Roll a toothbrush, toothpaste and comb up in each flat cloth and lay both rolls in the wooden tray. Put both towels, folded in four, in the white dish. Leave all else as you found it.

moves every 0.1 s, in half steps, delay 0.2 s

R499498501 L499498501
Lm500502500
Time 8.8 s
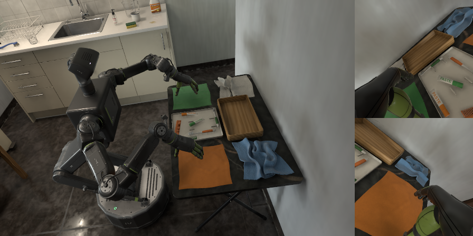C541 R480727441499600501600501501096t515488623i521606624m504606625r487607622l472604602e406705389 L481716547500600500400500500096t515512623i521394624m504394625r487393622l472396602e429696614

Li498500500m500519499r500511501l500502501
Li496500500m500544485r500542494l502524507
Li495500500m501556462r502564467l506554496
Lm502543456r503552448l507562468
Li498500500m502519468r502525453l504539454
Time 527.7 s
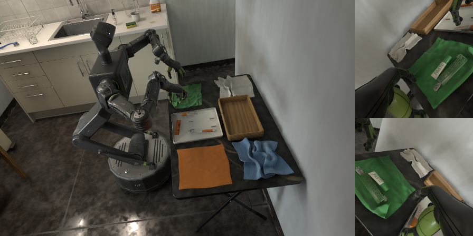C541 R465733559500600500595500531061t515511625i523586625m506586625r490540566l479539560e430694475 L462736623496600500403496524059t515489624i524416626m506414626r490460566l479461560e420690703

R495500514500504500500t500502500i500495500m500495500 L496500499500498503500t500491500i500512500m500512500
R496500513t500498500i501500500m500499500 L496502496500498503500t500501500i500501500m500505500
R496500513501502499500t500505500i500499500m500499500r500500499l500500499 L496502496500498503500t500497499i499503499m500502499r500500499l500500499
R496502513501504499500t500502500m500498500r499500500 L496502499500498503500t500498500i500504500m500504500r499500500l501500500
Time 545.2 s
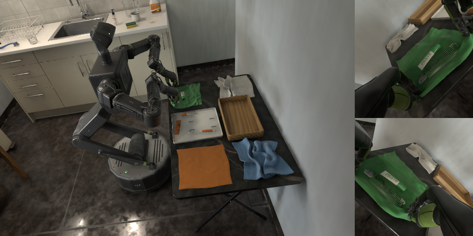C541 R458746570500600500598500521000t514541625i524550626m506547624r489543556l478542551e439703487 L454753619500600501401500514000t515462626i525450626m507448626r490459566l479461559e424700699

Lt501489496i498505498m499504497r500500499l500500499
Lt501483494i497507497m499506496r500500497l501500497
Lt501482494i497508497m499507497
Lm499507497r500500497
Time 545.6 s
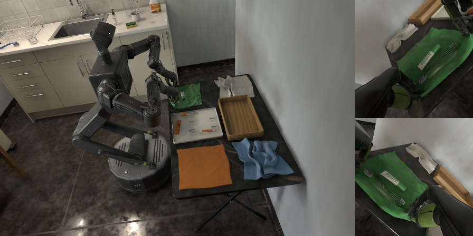C541 R458746570500600500598500521000t514541625i524550626m506547624r489543556l478542551e439703487 L454753619500600501401500514000t515461625i525451625m506449625r490459565l479461558e424700699

Lr500500497l500500498
Ll500500498
Lr500500497l500500498
Lr500500497l501499498
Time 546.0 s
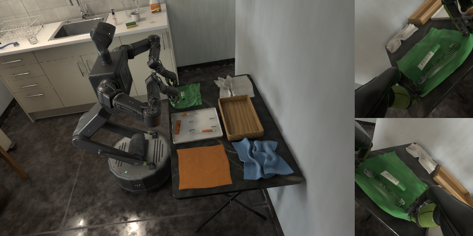C541 R458746570500600500598500521000t514541625i524550626m506547624r489543556l478542551e439703487 L454753619500600501401500514000t515460625i525451625m506449625r490460561l479461555e424700699

Ll500499498
Lr500499497l500499498
Ll500499498
hold
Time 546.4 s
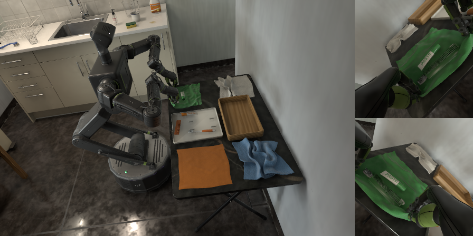C541 R458746570500600500598500521000t514541625i524550626m506547624r489543556l478542551e439703487 L454753619500600501401500514000t515460625i525451625m506449625r491459558l479460553e424700699

Lr499499499l500499499
hold
Lr499499499
Lr500499499
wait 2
R496494499 L500490500
R489492498 L503482500
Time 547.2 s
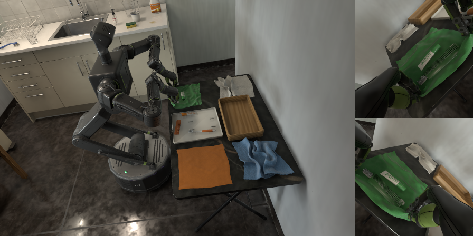C541 R458746570500600500598500521000t514541625i524550626m506547624r489543556l478542551e439703487 L454753619500600501401500514000t515460625i525451625m506449625r490457556l478458551e424700699

R486490498 L504478498
R487490496 L504478498
R487490496 L504478498
R489492498 L504480498
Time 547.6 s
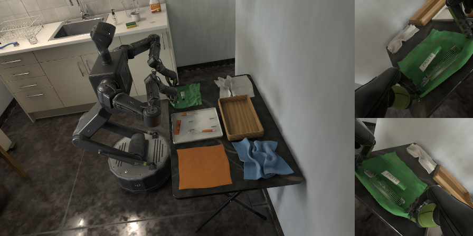C541 R456745570500600500598500521000t514541625i524550626m506547624r489543556l478542551e439702487 L454749619500600501401500514000t515460625i525451625m506449626r490457556l478458551e425698699

R493494499 L503486500
hold
R497498500
hold
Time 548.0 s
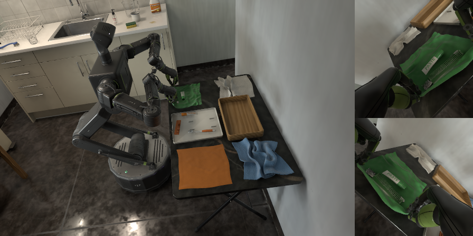C541 R454744570500600500598500521000t514541625i524550626m506547624r489543556l478542551e439702487 L455746619500600501401500514000t515460625i525451625m506449626r490457556l478458551e425696699

hold
hold
hold
hold
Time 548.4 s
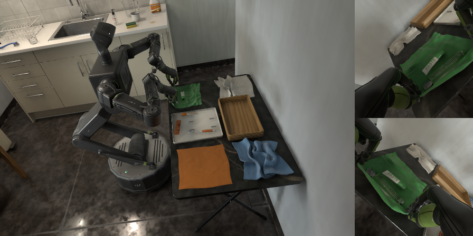C541 R454744570500600500598500521000t514541625i524550626m506547624r489543556l478542551e439702487 L456746619500600501401500514000t515460625i525451625m506449626r490457556l478458551e425696699

hold
hold
R507486496 L504492501
R518474492 L511484502
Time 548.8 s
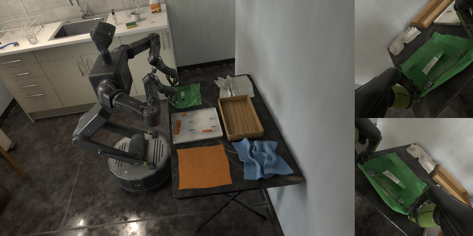C541 R454744570500600500598500521000t514541625i524550626m506547624r489543556l478542551e439702487 L456746619500600501401500514000t515460625i525451625m506449626r490457556l478458551e425696700

R522474491 L517482502
R522480494 L517486502
R523484497 L516490501
R521490498 L517492502
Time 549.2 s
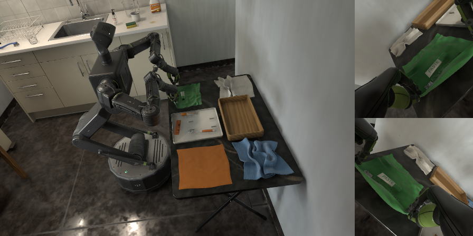C541 R459739568500600500598500521000t514541625i524550626m506547624r489543556l478542551e438699485 L459743620500600501401500514000t515460625i525451625m506449626r490457556l478458551e425695700

R521492498e500490500 L518494501
R524492498e500490500 L518494501
R524494498e500494500 L517494499
R521496498 L518496501
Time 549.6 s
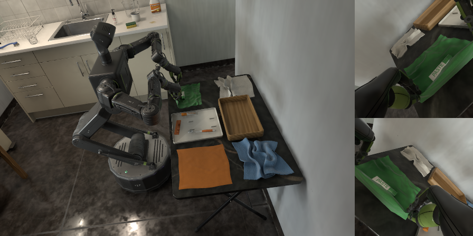C541 R464738568500600500598500521000t514541625i524550626m506547624r489543556l478542551e438697485 L463742620500600501401500514000t515460625i525451625m506449626r490457556l478458551e425694700

R513498498 L511498500
hold
hold
hold
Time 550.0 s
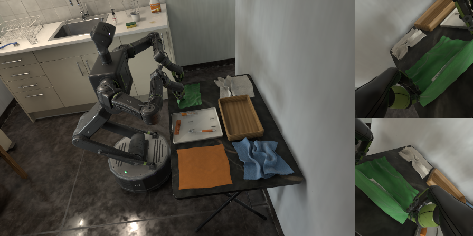C541 R467737568500600500598500521000t514541625i524550626m506547624r489543556l478542551e438697485 L466742620500600501401500514000t515460625i525451625m506449626r490457556l478458551e426694699

hold
R507504498 L504502501e500496500
R517512499 L511504500e503498497
R523514499 L514504500e503502497
R521512498 L514506500e503504497
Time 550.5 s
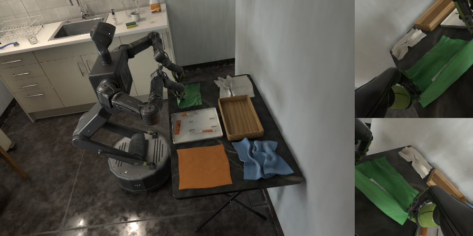C541 R469739568500600500598500521000t514541625i524550626m506547624r489543556l478542551e438697485 L467743620500600501401500514000t515460625i525451625m506449626r490457556l478458551e426694699

R520512499 L511506500e503502497
R520512499 L511504500
R523512499 L514506500
R520512499 L511506500
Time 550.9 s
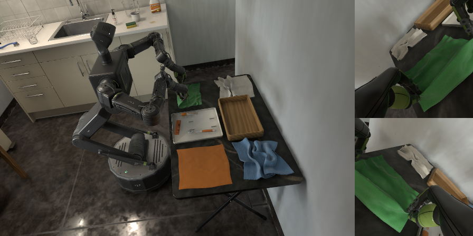C541 R474742568500600500598500521000t514541625i524550626m506547624r489543556l478542551e438699486 L471744620500600501401500514000t515460625i525451625m506449626r490457556l478458551e426694698

R511506500 L506502500
hold
hold
hold
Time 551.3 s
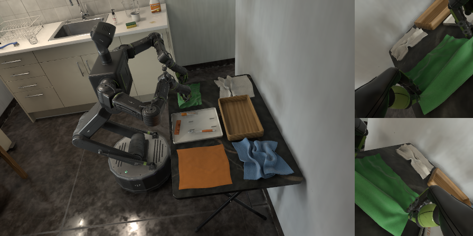C541 R477744568500600500598500521000t514541625i524550626m506547624r489543556l478542551e438700486 L472745620500600500401500514000t515460625i525451625m506449626r490457556l478458551e427695698

hold
R499508499 L503506500
R501518499 L506512500
R501522499 L506514500
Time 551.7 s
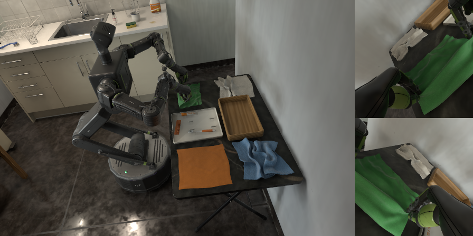C541 R477744568500600500598500521000t514541625i524550626m506547624r489543556l478542551e438700486 L473746620500600500401500514000t515460625i525451625m506449626r490457556l478458551e427695698

R501522499 L507514501
R503520500 L507516501
R501518499 L506514500
R499512499 L503506500
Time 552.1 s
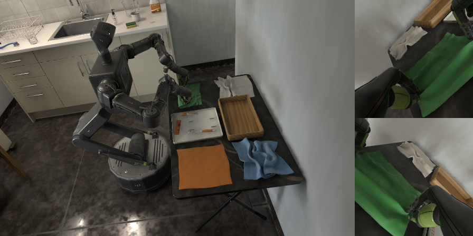C541 R478750568500600500598500521000t514541625i524550626m506547624r489543556l478542551e438703486 L475750620500600500401500514000t515460625i525451625m506449626r490457556l478458551e427697697

L500500500
hold
hold
hold
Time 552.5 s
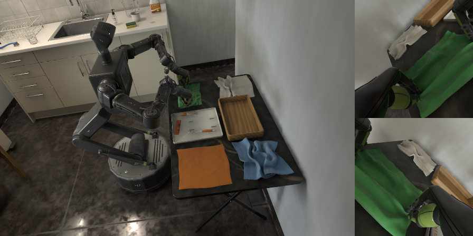C541 R478751568500600500598500521000t514541625i524550626m506547624r489543556l478542551e437704486 L475751620500600500401500514000t515460625i525451625m506449626r490457556l478458551e427698697

Rt502513495i498494497m500497498r500500501l500500501 Lt502486495i498506498m500505497r500500501
Rt501503498i499502500m501506500r501498503 Lt501496497i499497500m500497499r500500503l501501503
Rt501492499i500511500m501512501r501498506l501498505 Lt501508499i500488501m501488500r500502508l501502507
Rt501488500i501515501m501517502r500498509l501497507 Lt500512499i500485500m500486500r500502505l500502505
Rt501487500i500516500m500515501l501498506 Lt500513500i500485499m500487501r500501503
Rt500492500i500509499m500508500l500499504 L499498499t500507500i499491499m500494500r500500502l500500502
Rt500498500i499503499 Li499497500m500499500
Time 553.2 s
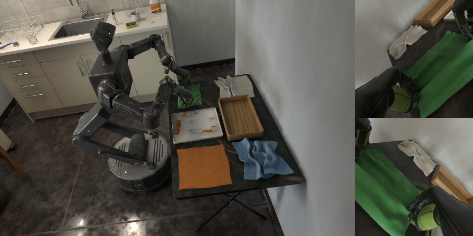C541 R478751568500600500598500521013t515532624i524560626m507561626r490540563l479539557e437704486 L475751620500600500401500514014t515468624i524440626m506438625r490459562l479460557e427698697

Rr500500501 Lr500500502
Ri500499500 Lr500500502l500500501
hold
hold
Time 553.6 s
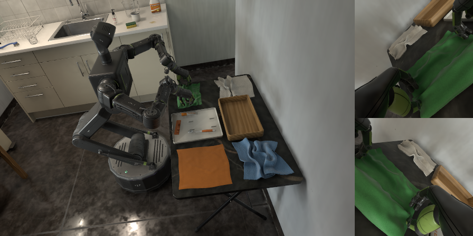C541 R478751568500600500598500521023t515528624i524566625m507566625r490540566l478539559e437704486 L475751620500600500401500514023t515472624i523435626m506435625r490459564l479460558e427698697

hold
R500494500 L499494499
R500488500 L499488499
R500478500 L500480500
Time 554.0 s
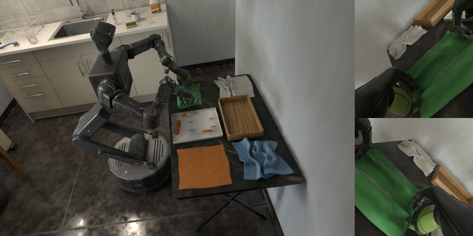C541 R478751568500600500598500521022t515528625i524565625m507566625r490540566l478539559e437704486 L475751620500600500401500514022t515472624i523435626m506435625r490459565l478460559e427698697

R499470501 L500474500
R500470500 L500472500
R500474500 L500474500
R503482500 L504482498
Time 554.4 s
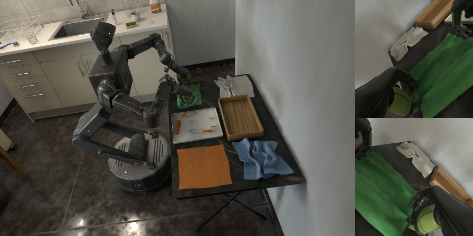C541 R478747568500600500598500521022t515528625i524565625m507566625r490540566l478539559e438702486 L475746620500600500401500514022t515472624i523435626m506435625r490459565l478460559e427695697

R508488500 L511488500
R517494499e504490504 L521494501
R527494501 L531496499e508492494
R537494502 L541496500
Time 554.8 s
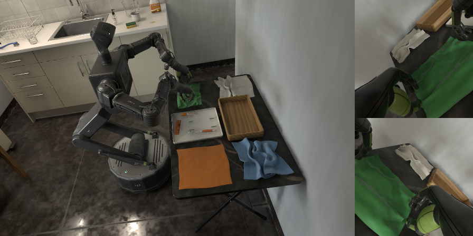C541 R480743568500600500598500521022t515528625i524565625m507566625r490540566l478539559e439700487 L477743620500600500401500514022t515472624i523435626m506435625r490459565l478460559e428694697

R545496501 L552494500
R552498503 L559496501
R558496503 L565496501
R545496501 L551498501
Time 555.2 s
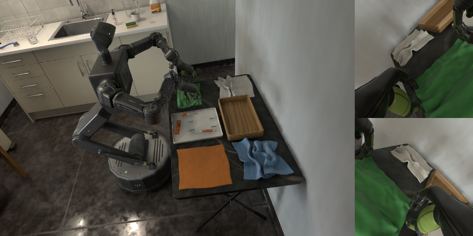C541 R489743569500600500598500521022t515528625i524565625m507566625r490540566l478539559e441699490 L488743620500600500401500514022t515472624i523435626m506435625r490459565l478460559e431694693

L521498501
hold
hold
R499498499
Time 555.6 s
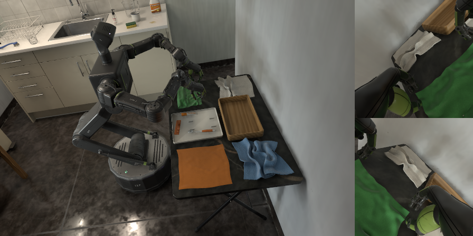C541 R497743569500600500598500521022t515528625i524565625m507566625r490540566l478539559e442699492 L497743621500600500401500514022t515472624i523435626m506435625r490459565l478460559e433694691

R501512499 L499510499
R500532500 L500528500
R499542501 L500538500e501514496
R499536501 L499534499e500510500
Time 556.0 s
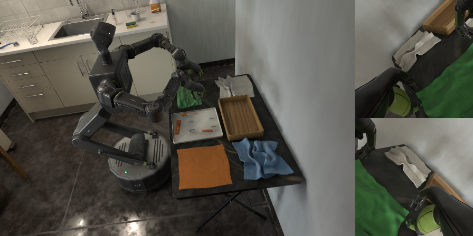C541 R497745569500600500598500521022t515528625i524565625m507566625r490540566l478539559e442701492 L496744621500600500401500514022t515472624i523435626m506435625r490459565l478460559e433695691

R500528500e500510503 L499526499
R499520499 L497518500
R500508500 L500508500
R497510500 L499508499
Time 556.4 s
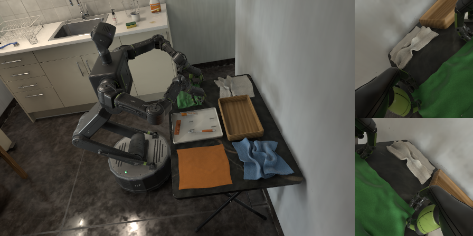C541 R497753569500600500598500521022t515528625i524565625m507566625r490540566l478539559e441703492 L497752621500600500401500514022t515472624i523435626m506435625r490459565l478460559e433697691

R497504500 L499504499
hold
R499504499t501500500 L499504501i501499500
Lm500499500
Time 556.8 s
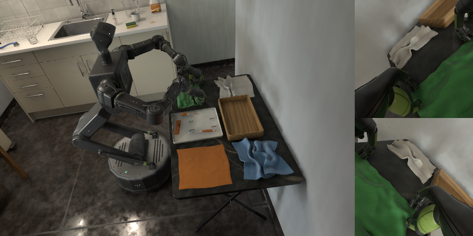C541 R497754569500600500598500521022t514528624i524565625m507566625r490540566l478539559e441704492 L497753620501600500401501514022t515472624i523435625m506435625r490459565l478460559e433698690

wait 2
Lt500499501
Rt501505500i500495500m500495500 Lt500496500i500504500m500504500
Rt500505500 Lt500495500
Lm500504500
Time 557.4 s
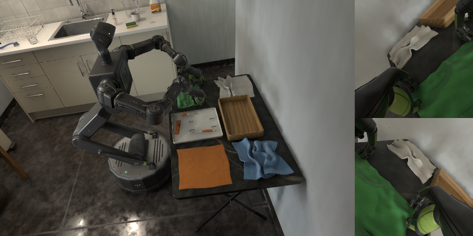C541 R497754569500600500598500521021t515529624i524564625m507565625r490540566l478539559e441704492 L497753620500600500401500514021t515472625i524436625m506435625r490459565l478460559e433698690

Rt500505499m500498499r500500499 Lt500495499m500501500
Rt501510497i499496498m500496498r500500497l501501498 Lt501491498i499503499m500503499r500500498l501500498
Rt501512496i499495498m499495498l501501497 Lt501487496i499505498m500505498r500500497
Rt501508498m499497499r500500497 Ll501500497
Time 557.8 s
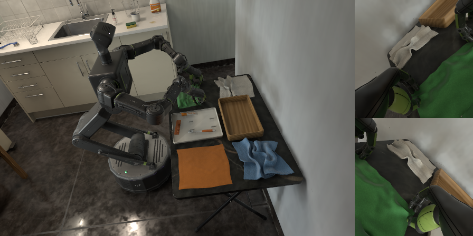C541 R497754569500600500598500521009t515535624i524559625m507560624r490540565l478539559e441704492 L497753620501600500401500514011t515465624i524440625m506439625r490459565l478460559e434698690

Rr500500497l501500498 Lr500500497
Rt500503499i500498500m500499500r500500497l501500498 Lt500497499r500500497l500500498
Rt500504499i500497500m500498500r500500497l500500498 Li500502500l500500498
Rr500500497l500500498 Lr500500497l500499498
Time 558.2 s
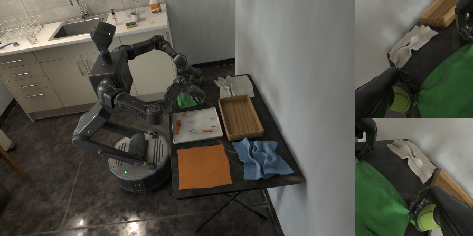C541 R497754569500600500598500521000t516542622i523557624m506557623r490540561l479540556e441704492 L497753620501600500401500514000t516457621i523443623m506443623r490459561l479460556e433698690

Rt501505498i499497499m500498499l500500498 Ll500499498
Ri499496499m500497499r500501497l500501498 Lt500497499m500502500r500499497l500499498
Rt501506498l500501498 Ll500499498
Ll500499498
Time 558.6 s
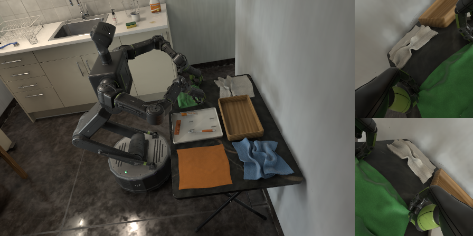C541 R497754569500600500598500521000t516542622i523556624m506556623r490540558l479540553e441704492 L497753620501600500401501514000t516457621i523444624m506443623r490459558l479459553e433698691

Rr500501499l500501499 Lt500496499i499502500r499499499
Rl500501499 Lr499499499
Rr500502499 Lm500502499
Li500503499r500499499
Lt500495499
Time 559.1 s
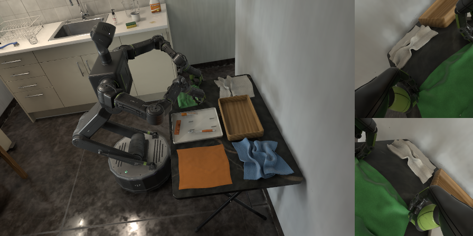C541 R497754569500600500598500521000t516542622i523556624m506555623r490541557l478541551e441704492 L497753620501600500401501514000t516457622i523444624m506444624r490458557l478458551e433698691

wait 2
Lm500503499
Li499504499
R499500499 L497500500
R499498499 L497498500t500495498
hold
R497496500 L497496500m499503499
R497492500 L497492500
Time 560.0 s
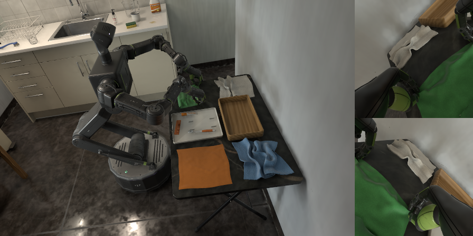C541 R497754569500600500598500521000t516542622i523556624m506555623r490543556l478542551e441704492 L497753620500600500401500514000t516456622i523444624m507444624r490457556l478458551e433698691

R496488499 L497488500
R493484499 L494484500i500504499
R492480500 L490480499
R489476500 L489476498
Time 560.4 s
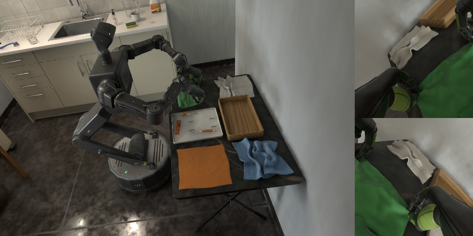C541 R497752569500600500598500521000t516542622i523556625m506555623r490543556l478542551e441703492 L496751621500600500401500514000t516456622i523445624m506445623r490457556l478458551e433697691

R487472499 L487474499t500494498
R487470499 L487472499
R489472500 L487472499
R492482500 L492480500m500503499
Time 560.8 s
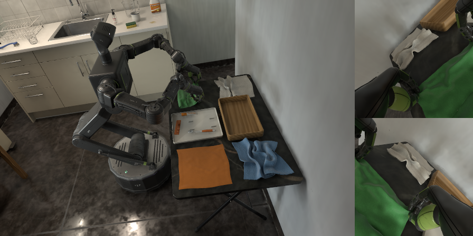C541 R494747569500600500598500521000t516542622i523556625m506555623r490543556l478542551e441701491 L494746620500600500401500514000t516456622i523445624m506445623r490457556l478458551e433695692

Li499504499
hold
hold
hold
R490486499 L489486500t501493497i499504498
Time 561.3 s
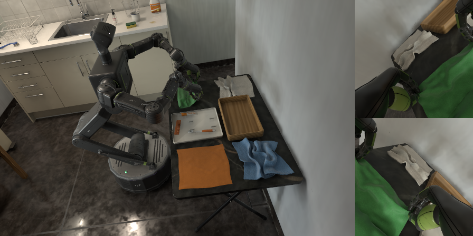C541 R494745569500600500598500521000t516542622i523556625m506555623r490543556l478542551e441700491 L493744621500600500401500514000t516456622i523445625m506446623r490457556l478458551e432694692

R480474498 L480476501
R474472498 L476472499
R473476499 L473476499
R472482498 L472480501
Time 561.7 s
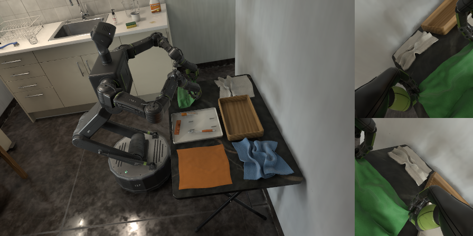C541 R490741569500600500598500521000t516542622i523556625m506555623r490543556l478542551e441699490 L490740621501600500401500514000t516456622i523445624m506446623r490457556l478458551e431692694

R470484499 L470484499
R466486498e497488494 L466486498
R463488498e495488490 L463488498
R462492500 L462490500
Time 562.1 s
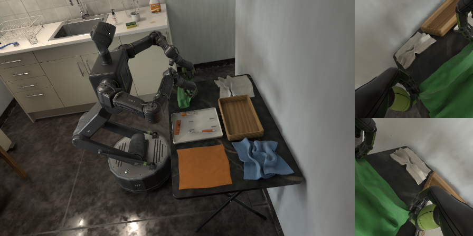C541 R484738569500600500598500521000t516542622i523556625m506555623r490543556l478542551e440697488 L483737621500600500401500514000t516456622i523445624m506446623r490457556l478458551e429691696

R463494501 L465494500
R467496500 L467496500
R472500498 L470500499
R473504499 L473504499e495494506
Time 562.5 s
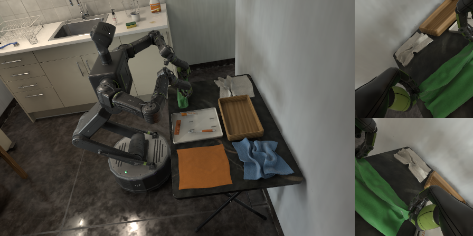C541 R476736569500600500598500521000t516542622i523556625m506555623r490543556l478542551e439696487 L476735621501600500401501514000t516456622i523445624m506446623r490457556l478458551e427691698

R475506501 L474506498
R476510499 L477508498
R480510501 L482510499
R489506500 L487506499
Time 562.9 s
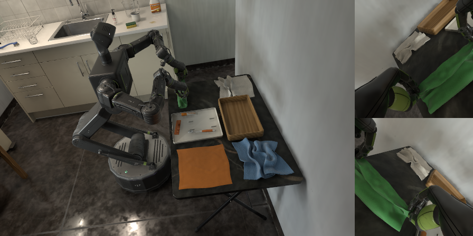C541 R471738569500600500598500521000t516542622i523556625m506555623r490543556l478542551e439697486 L471737621501600500401500514000t516456622i523445624m506446623r490457556l478458551e426690699

hold
hold
R499498499
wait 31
R490504499 L490504499
R482510499 L482510499
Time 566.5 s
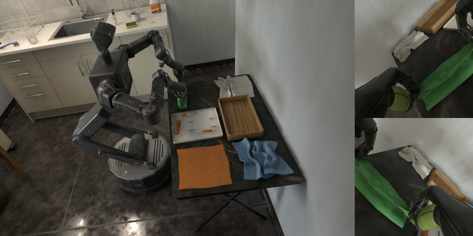C541 R470739569500600500598500521000t516542622i523556625m506555623r490543556l478542551e439698486 L469738621500600501401500514000t516456622i523445624m506446623r490457556l478458551e426691699

R479512499 L479512499
R479512499 L480510501
R482512499 L483512501t500494498
R483512501 L484512499
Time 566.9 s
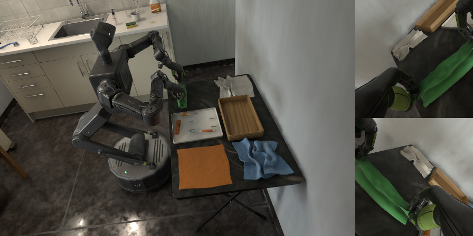C541 R466741569500600500598500521000t516542622i523556625m506555623r490543556l478542551e438700486 L466741621500600501401500514000t516456622i523445624m506446623r490457556l478458551e425692700

R486512500 L484512499
R486514500 L484514499
R486514498 L486516500
R487514499e499502499 L487514499
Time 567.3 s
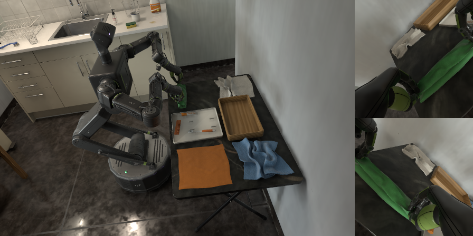C541 R463744569500600500598500521000t516542622i523556625m506555623r490543556l478542551e438702486 L463744621500600500401500514000t516456622i523445624m506446623r490457556l478458551e425694700

R489516500 L487514499
R490514499 L490514499
R493508499 L494508500
hold
